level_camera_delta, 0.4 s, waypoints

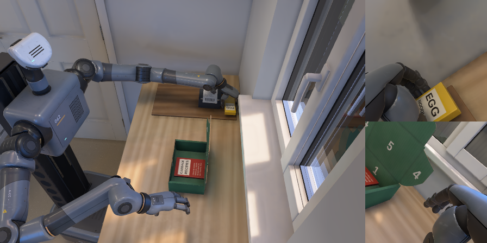R -42 937 431, 24 97 5, 94 -25 23, 94, tips 17 -8 123, 29 101 125, 6 102 124, -18 102 121. L 254 1026 1042, 2 100 -7, -100 2 6, 53, tips 17 -12 123, 27 -82 125, 6 -82 125, -16 -83 121. Base. Camera 1896, 0 74 67, 100 0 0

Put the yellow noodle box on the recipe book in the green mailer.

R500500500500500500499t500500501i500500500m500500500r500500500 L494415500500500500485t500491499i500505499m500503500r500501500 B500500500
